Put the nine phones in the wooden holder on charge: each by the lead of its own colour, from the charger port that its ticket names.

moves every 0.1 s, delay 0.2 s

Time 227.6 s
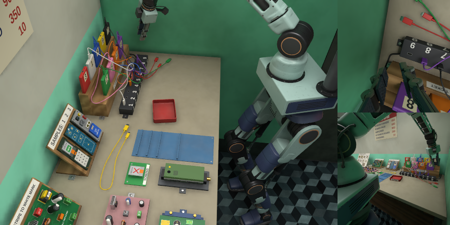C545 R472718601480594528539534414027e556613547

R539528499510486467500e476528486
R537529500509488468500e476534487
R531531499507490472500
R523532499505493478500
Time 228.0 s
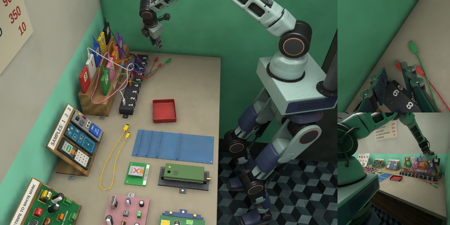C545 R490732600514589543570522432030e546621539

R513529499502496487500
R505523499501498494500
R502512500
hold
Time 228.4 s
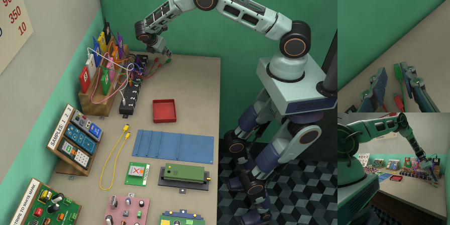C545 R500745600536578552581501442030e538636536

R499500500
hold
R500501500500500500496
R501502501
